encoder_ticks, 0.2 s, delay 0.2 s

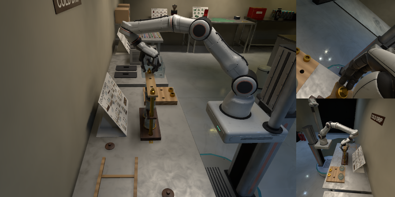R joints 26 41 60 -74 145 95, 534 -318 354, 1 0 -100, -100 0 -1, 36, tips 21 38 177, 34 95 178, 9 95 178, -14 57 91, -31 57 81. Torso joints 553. Base. Camera 622 829 840, -7 -85 -53, -100 6 3
2346,2520,2733,1210,3695,3128,36,21,38,177,34,95,178,9,95,178,-14,57,91,-31,57,81,553,0,0,2048

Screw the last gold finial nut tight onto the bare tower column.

2333,2493,2777,1228,3620,3119,37,21,37,177,34,96,178,9,96,178,-14,57,94,-30,55,84,553,0,0,2048
